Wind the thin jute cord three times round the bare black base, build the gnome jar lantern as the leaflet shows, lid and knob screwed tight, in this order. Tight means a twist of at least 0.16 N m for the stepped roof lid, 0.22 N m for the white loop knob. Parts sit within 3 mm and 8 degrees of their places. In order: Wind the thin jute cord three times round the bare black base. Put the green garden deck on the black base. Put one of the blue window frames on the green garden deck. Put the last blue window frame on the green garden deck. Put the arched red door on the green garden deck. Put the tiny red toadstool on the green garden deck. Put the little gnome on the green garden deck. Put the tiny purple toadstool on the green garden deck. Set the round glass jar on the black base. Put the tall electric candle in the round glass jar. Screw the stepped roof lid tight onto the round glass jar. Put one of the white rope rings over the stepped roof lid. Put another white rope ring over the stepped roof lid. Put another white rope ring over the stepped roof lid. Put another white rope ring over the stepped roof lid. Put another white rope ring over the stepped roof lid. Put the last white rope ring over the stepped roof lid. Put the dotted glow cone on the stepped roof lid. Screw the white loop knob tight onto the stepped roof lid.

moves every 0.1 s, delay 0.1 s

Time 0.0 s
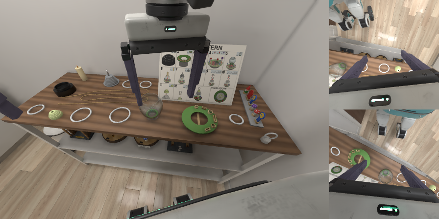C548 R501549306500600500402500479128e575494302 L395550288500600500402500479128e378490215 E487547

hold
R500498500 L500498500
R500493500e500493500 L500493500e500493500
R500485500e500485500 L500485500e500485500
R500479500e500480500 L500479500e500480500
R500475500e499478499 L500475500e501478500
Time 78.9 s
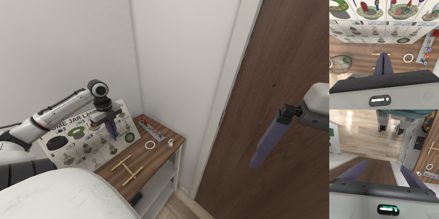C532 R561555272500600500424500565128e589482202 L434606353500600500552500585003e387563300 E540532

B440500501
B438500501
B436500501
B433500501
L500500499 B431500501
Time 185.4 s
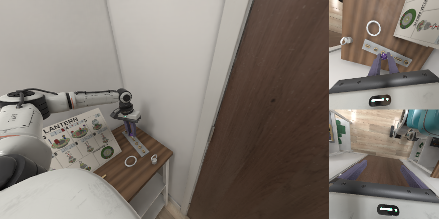C532 R594555220500600500424500565128e607513151 L450622372500600500407500536022e398541319 E540532

L494488495500552501500
L494487495499552500500
L495487495499552500500
L494488495500552500500
L494488495500552500500
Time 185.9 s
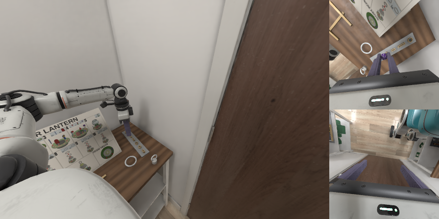C532 R594555220500600500424500565128e607513151 L447615369500600500479500598022e394541316 E540532

L494487495500551501500
Re500499500 L495488496500548500500e496504495
L496491497500538500500
L497493497500529500500
L498497498500516500500
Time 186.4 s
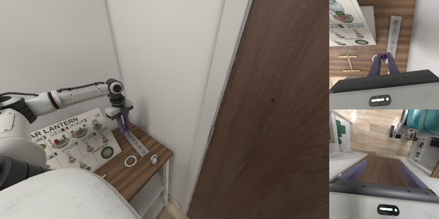C532 R594555220500600500424500565128e607513151 L444609367500600500562500579022e392542313 E540532

L500499500500505500500
hold
hold
hold
B497500500
B493500500
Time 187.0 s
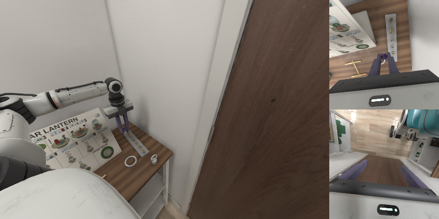C532 R594555220500600500424500565128e607513151 L444608366500600500572500569022e391542313 E540532

B487500500
B482500500
B477500500
B473500500
B468500499
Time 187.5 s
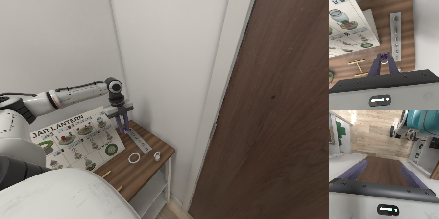C532 R594555220500600500424500565128e606513151 L444608366500600500572500569022e391542313 E540532

B463500499
B459500500
B455500500
B451500499
B447500499
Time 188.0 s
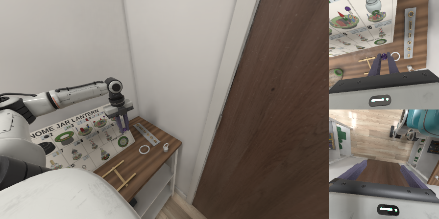C532 R594555220500600500424500565128e606513151 L444608366500600500572500569022e391542313 E540532

B444500500
B441500500
B438500499
B435500499
B432500499
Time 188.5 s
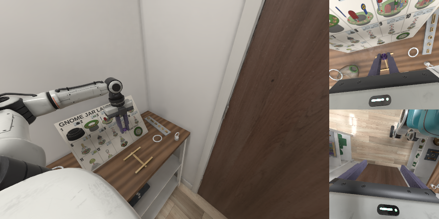C532 R594555220500600500424500565128e606513151 L444608366500600500572500569022e391542313 E540532

B430500499
B429500499
B428500500
B427500500
B426500499
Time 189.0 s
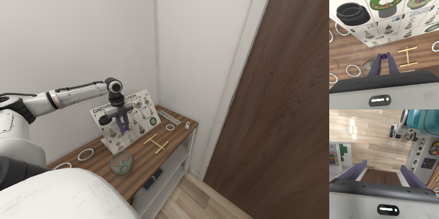C532 R594555220500600500424500565128e606513151 L444608366500600500572500569022e391542313 E540532

B426500499
B426500499
B427500499
B428500499
B429500500
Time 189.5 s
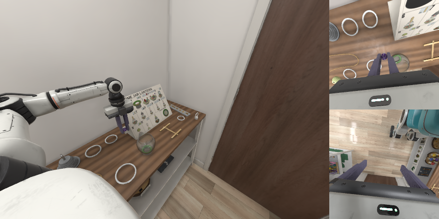C532 R594555220500600500424500565128e607513151 L444608366500600500572500569022e391542313 E540532

B430500500
B431500499
B434500499
B437500499
B440500499
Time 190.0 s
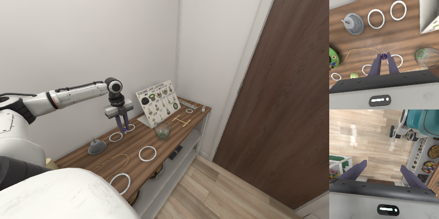C532 R594555221500600500424500565128e607513151 L444608366500600500572500569022e391542313 E540532

B442500499
B446500500
B449500500
B453500500
B458500499
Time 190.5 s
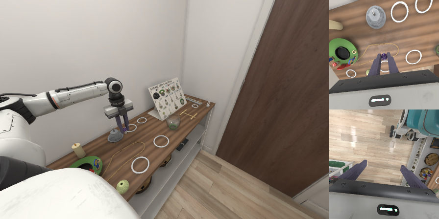C532 R594555221500600500424500565128e607513151 L444608366500600500572500569022e391542313 E540532

B462501499
B466500500
B471500500
B476500500
B481500500
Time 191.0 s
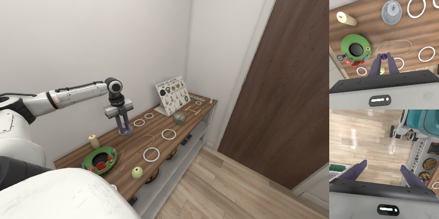C532 R594555221500600500424500565128e607513151 L444608366500600500572500569022e391542313 E540532

B486500500
B491500500
B496500500
hold
hold
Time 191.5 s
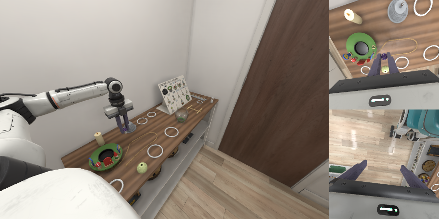C532 R594555221500600500424500565128e607513151 L444608366500600500572500569022e391542313 E540532

L491502495
L480503490
L472505487
L471507486500499500500
L479511490
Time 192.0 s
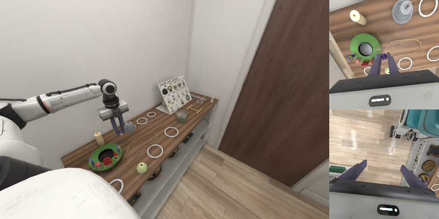C532 R594555220500600500424500565128e607513151 L437609363500600500572500569022e387545307 E540532

L490513494
L497509498
hold
hold
hold
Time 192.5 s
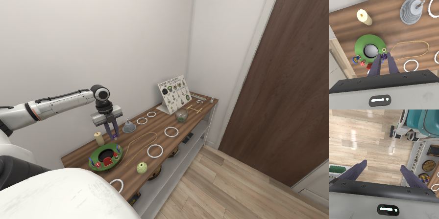C532 R594555220500600500424500565128e607513151 L431614360500600500572500570022e383546301 E540532

hold
L500514500
L500528500
L499533499e501502501
L499529500
L500517500500501499500
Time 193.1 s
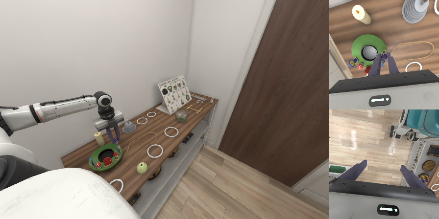C532 R594555220500600500424500565128e607513151 L431623360500600500572501570022e384546302 E540532

hold
L500500500500500500500
hold
hold
L500502500
L500505500
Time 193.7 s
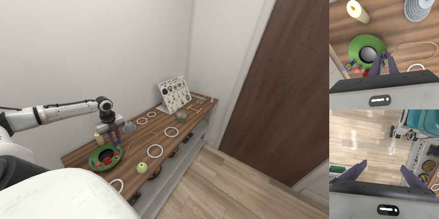C532 R594555220500600500424500565128e607513151 L431628360500600500572500569022e384546302 E540532

L500509500
L500510500
L500506500
hold
hold
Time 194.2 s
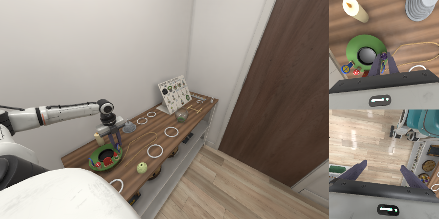C532 R594555220500600500424500565128e607513151 L431631360500600500572500569022e385546303 E540532

L500500500500500500515
hold
hold
hold
L500498500
L500488500
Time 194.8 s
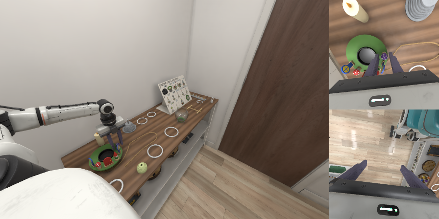C532 R594555220500600500424500565128e607513151 L431631360500600500572500569037e385546303 E540532

L500476500
L502468500
L507465501500500500517
L524472505
L543481509500500501535
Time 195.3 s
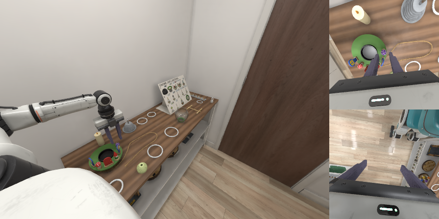C532 R594555220500600500424500565128e607513151 L432618360500600500572500569037e384546302 E540532

L555488511500501501500
L559491511499501500530
L559492511
L556493511500501499509e540483532
L546494509e533485524
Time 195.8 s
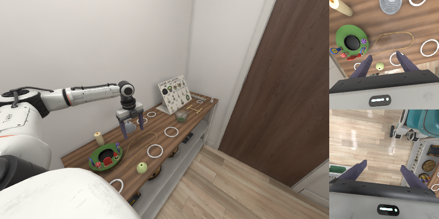C532 R594555220500600500424500565128e607513151 L460611365499600499573501569091e400539321 E540532

L533495507
L517499503
L505499501
hold
hold
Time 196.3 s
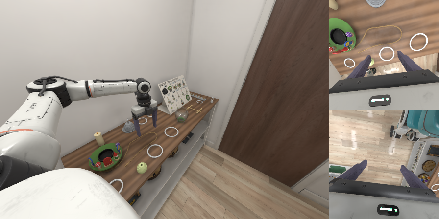C532 R594555220500600500424500565128e606513151 L475609368500600499573501568100e412534329 E540532

hold
B505500500
B514500500
L501501501 B524500501
B534500501
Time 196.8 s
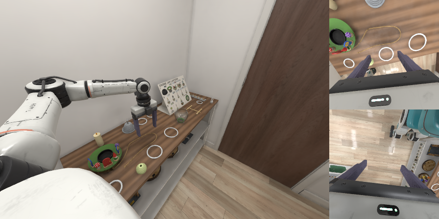C532 R594555221500600500424500565128e607513151 L475609368501600500573500568100e412535330 E540532

B543500501
B551500501
B557500502
B561500502
B564500502
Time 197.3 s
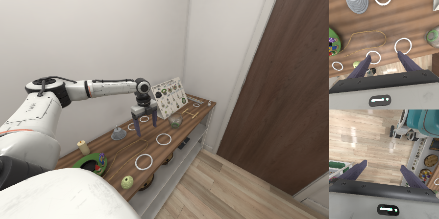C532 R594555221500600500424500565128e607513151 L475609368500600500573500568100e411535329 E540532

B566500502
B567500502
B566500502
B564501502
B559501502
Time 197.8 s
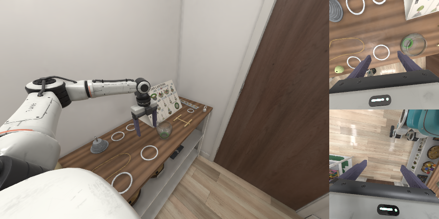C532 R594555220500600500424500565128e606513151 L475609368500600500573500568100e411534329 E540532

B553500501
B546499501
B539500501
B530500501
B520500501
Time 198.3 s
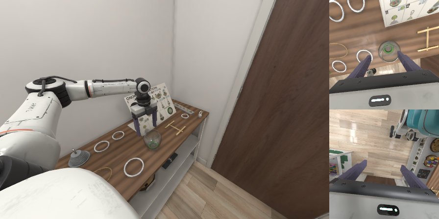C532 R594555220500600500424500565128e606513151 L475609368500600500573500568100e411534329 E540532

B510500500
hold
hold
hold
hold
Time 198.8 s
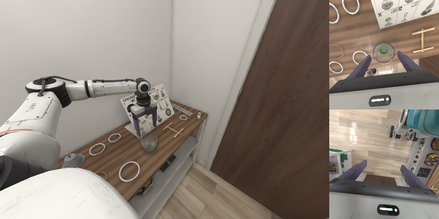C532 R594555221500600500424500565128e607513151 L475609368500600500573500568100e411534329 E540532

L501501499
L504503494
L506506490
L506510492
L503513496
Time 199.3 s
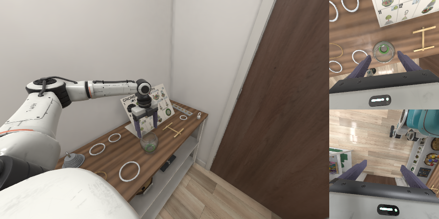C532 R594555220500600500424500565128e607513151 L477610366500600500573500568100e411535329 E540532

L501510499
hold
L500500500
hold
hold
L499506500
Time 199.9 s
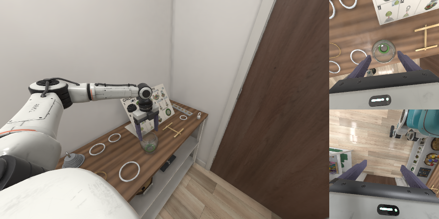C532 R594555220500600500424500565128e606513151 L478614365500600500573500568100e412536330 E540532

L499511500
L499513500
L500511500
L500507499
hold
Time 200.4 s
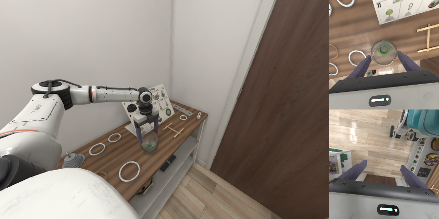C532 R594555220500600500424500565128e606513151 L477619365500600500573500568100e412537330 E540532

L500500500
L500500500500500500460
L500500500500500500460
L500500500500500500460
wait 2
L500500500500500500460
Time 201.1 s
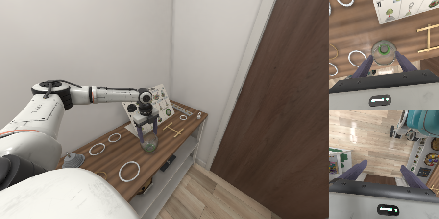C532 R594555220500600500424500565128e606513151 L477620365500600500573500568080e412537330 E540532

L500500500500500500490
L500500500500500500490
L500500500500500500490
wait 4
L497487499
L492475496
L480471490
L466474484
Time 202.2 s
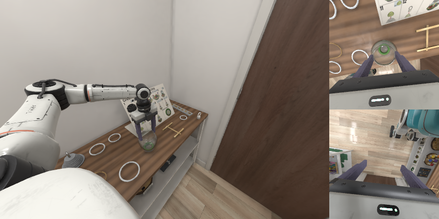C532 R594555220500600500424500565128e606513151 L475613363500600500573500568080e410536328 E540532

L458477480
L455480478500499501500
L454481478
L454481478e471520463
L454482478
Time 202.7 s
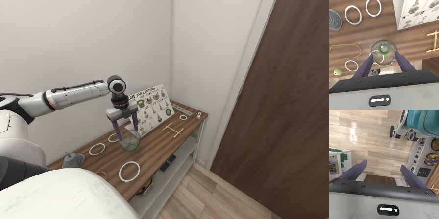C532 R594555220500600500424500565128e606513151 L451601352500600501573499569080e391542312 E540532

L454482478499500500500
L454482477e481509462
L454481477e482499460
L454481478e484491459
L456482479e486486458
